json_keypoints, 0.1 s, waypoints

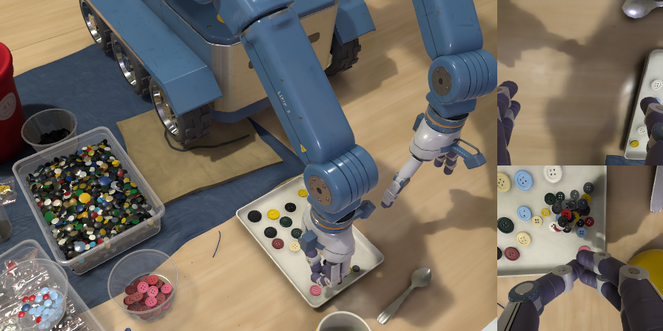R 664 -212 66, 0 0 -100, 100 -1 0, 0, tips 0 -4 145, 12 4 147, -12 6 145. L 643 34 101, 1 -1 -100, 0 -100 1, 126, tips 0 75 145, 12 -74 147, -12 -74 147. Camera 907 -523 751, -54 38 -75, 57 82 0
{"right": {"points": [664.3, -211.6, 186.0, 654.3, -211.6, 66.0, 674.3, -211.7, 66.0], "thumb": [0.0, -4.2, 144.7], "index": [11.5, 4.3, 146.5], "middle": [-11.5, 6.2, 145.2]}, "left": {"points": [642.0, 34.4, 221.3, 643.2, -39.5, 101.8, 642.8, 106.6, 100.7], "thumb": [0.0, 75.2, 145.4], "index": [11.5, -74.1, 146.5], "middle": [-11.5, -74.1, 146.5]}}

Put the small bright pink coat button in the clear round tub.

{"right": {"points": [663.9, -212.4, 184.0, 654.2, -211.5, 64.0, 674.5, -211.8, 64.0], "thumb": [0.0, -3.2, 144.7], "index": [11.5, 4.3, 145.5], "middle": [-11.5, 7.2, 146.1]}, "left": {"points": [643.7, 33.1, 221.4, 643.2, -39.7, 101.3, 642.9, 106.4, 101.5]}}
